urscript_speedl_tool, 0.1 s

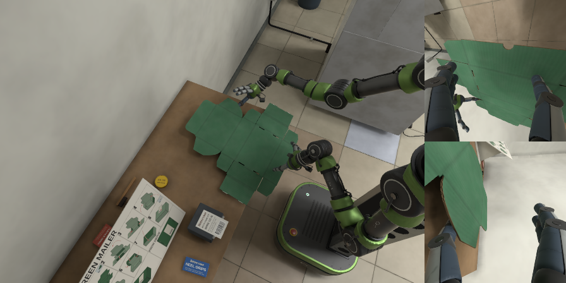R 101 1140 855, -83 -3 -56, 5 -100 -2, 126, tips 0 -75 146, 12 74 147, -12 74 147. L 323 1190 565, -17 83 53, -62 33 -71, 126, tips 0 74 146, 12 -74 147, -12 -74 147. Base. Camera 2043, -1 88 48, 100 1 0

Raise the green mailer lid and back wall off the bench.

speedl(in_tool([-0.002, -0.001, -0.002, 0.00, 0.00, 0.00]), a=5) # right
rq_move(0) # right
set_thumb([0.000, 0.000, 0.000]) # right
set_index([0.000, 0.000, 0.000]) # right
set_middle([0.000, 0.000, 0.000]) # right
speedl(in_tool([-0.120, 0.157, 0.027, -0.13, -0.58, 0.30]), a=5) # left
rq_move(1) # left
set_thumb([0.000, 0.000, 0.000]) # left
set_index([0.000, 0.000, 0.000]) # left
set_middle([0.000, 0.000, 0.000]) # left
set_base([0.000, 0.000, 0.00])
